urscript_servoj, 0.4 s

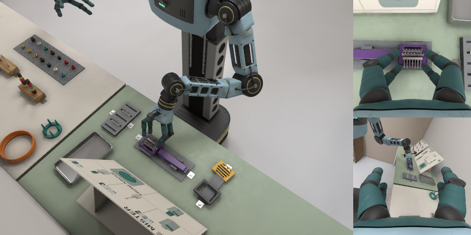R joints 34 117 -60 113 11 77 126, 340 -313 1146, 21 97 -15, 89 -12 43, 112, tips 19 -66 131, 19 66 131, -19 66 131, -19 -66 131. L joints 9 31 -23 122 16 -86 124, 497 207 912, 56 0 -83, 1 -100 1, 47, tips 19 32 131, 19 -31 131, -19 -31 131, -19 31 131. Torso joints 739. Base. Camera 891 668 1920, -42 -37 -83, -63 78 -3
servoj([0.5903, 2.0444, -1.0529, 1.9663, 0.1947, 1.3370, 2.2010]) # right
rq_move(0) # right
set_thumb([0.019, -0.066, 0.131]) # right
set_index([0.019, 0.066, 0.131]) # right
set_middle([-0.019, 0.066, 0.131]) # right
set_ring([-0.019, -0.066, 0.131]) # right
servoj([0.1615, 0.5492, -0.4003, 2.1237, 0.2813, -1.4935, 2.1719]) # left
rq_move(148) # left
set_thumb([0.019, 0.032, 0.131]) # left
set_index([0.019, -0.031, 0.131]) # left
set_middle([-0.019, -0.031, 0.131]) # left
set_ring([-0.019, 0.031, 0.131]) # left
set_torso([0.739])
set_base([0.000, 0.000, 0.0000])

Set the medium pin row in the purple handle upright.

servoj([0.5897, 2.0430, -1.0515, 1.9658, 0.1942, 1.3352, 2.2022]) # right
servoj([-0.1279, 0.5972, -0.3910, 2.2291, -0.0757, -1.0867, 2.3151]) # left
rq_move(147) # left
set_index([0.019, -0.032, 0.131]) # left
set_ring([-0.019, 0.032, 0.131]) # left
set_base([0.000, 0.000, -0.0002])
